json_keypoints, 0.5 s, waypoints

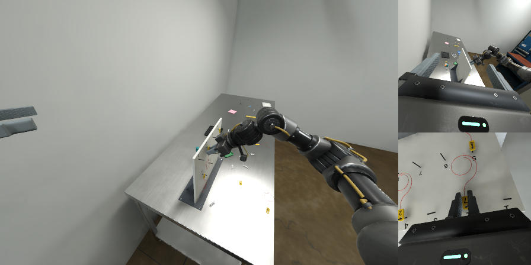R 583 -131 302, 38 58 -72, -83 56 0, 14. L 415 289 606, 62 -77 -12, -77 -63 11, 110. Base. Camera 137 -13 733, 81 -12 -58, -15 -99 0
{"right": {"points": [537.1, -200.6, 388.3, 597.4, -141.0, 301.7, 569.2, -121.9, 301.8]}, "left": {"points": [340.2, 382.5, 621.2, 364.7, 248.4, 613.5, 464.5, 330.5, 599.2]}, "base": [0.0, 0.0, 0.000]}

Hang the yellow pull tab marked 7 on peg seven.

{"right": {"points": [523.6, -224.7, 394.6, 577.3, -161.4, 307.4, 560.6, -150.4, 307.5]}, "left": {"points": [340.1, 382.3, 621.2, 364.6, 248.3, 613.5, 464.4, 330.4, 599.3]}}
